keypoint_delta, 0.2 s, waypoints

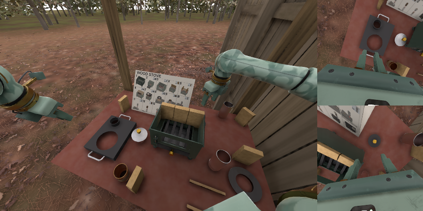R 263 360 421, 0 100 7, 89 -3 46, 62. L -354 306 262, 8 94 34, 98 -1 -20, 22. Base. Head -17 43. Camera 598, 0 68 73, 100 0 0

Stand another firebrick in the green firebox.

R548509504490499525517499484 L500500500 B500500500
